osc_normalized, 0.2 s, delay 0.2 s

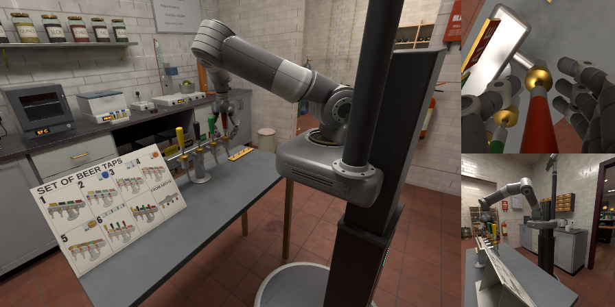R 590 -39 1024, 0 0 -100, -77 -64 0, 46, tips 0 -36 176, 30 33 178, 0 34 178, -30 33 178. Base. Camera -190 668 1392, 66 -62 -42, -70 -71 -6

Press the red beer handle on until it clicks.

[-0.021, -0.002, 0.242, 0.000, 0.000, 0.000, 0.35, 0.000, 0.000, 0.000, 0.000, 0.000, 0.000, 0.000, 0.000, 0.000, 0.000, 0.006, 0.000, 0.000, 0.000, 0.000]
